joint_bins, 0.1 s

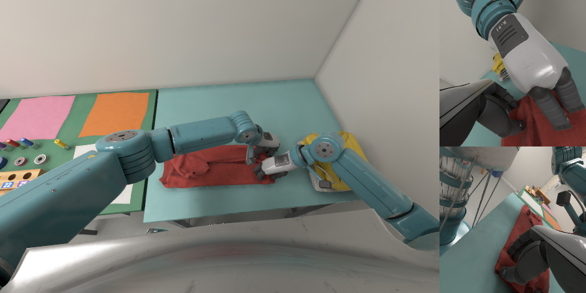R joints 0 42 -18 120 65 -73 -52, 306 -194 18, 0 0 -100, 15 99 0, 26, tips 15 25 124, 21 66 125, 4 66 125. L joints 61 -9 -89 64 59 -43 -4, 396 -201 18, 0 -1 -100, -20 98 -1, 25, tips 15 -25 124, 21 -65 126, 4 -66 125. Torso joints 339. Base. Head -6 60. Camera 123 -7 578, 50 -5 -87, -10 -99 0

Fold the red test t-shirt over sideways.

129 127 127 128 126 128 129 48 128 129 128 128 128 128 128 127 128 128 129 128 130 128 128 129 42 128 126 128 128 130 128 128 129 128 128 128 128 128 128 128
